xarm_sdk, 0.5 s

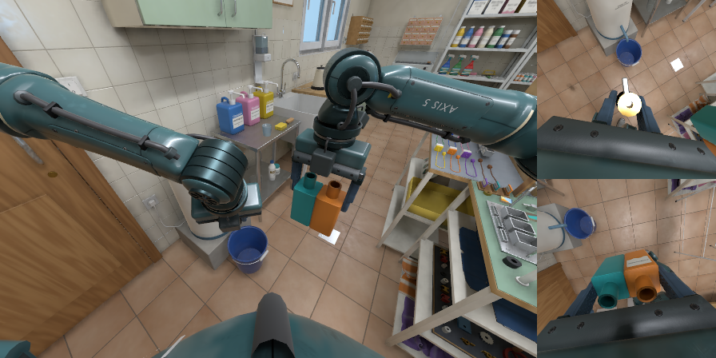R 381 -98 324, 0 0 -100, -54 -84 0, 95. L 368 83 261, 41 8 -91, 21 -98 0, 33. Base. Head 1 39. Camera 115 1 576, 78 1 -63, 2 -100 0
right.set_servo_cartesian([381.0, -97.6, 323.6, -179.8, 0.0, -32.6])
right.set_gripper_position(736)
left.set_servo_cartesian([368.0, 82.7, 260.7, 179.8, -24.7, 12.1])
left.set_gripper_position(253)
base.move(0.0, 0.0, 0.0)
head.move(1.0, 39.0)

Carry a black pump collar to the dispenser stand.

right.set_servo_cartesian([380.7, -97.5, 324.2, -179.8, 0.0, -32.6])
right.set_gripper_position(705)
left.set_servo_cartesian([367.7, 82.8, 261.0, 179.7, -24.8, 12.2])
left.set_gripper_position(182)
base.move(19.6, -4.5, -1.6)
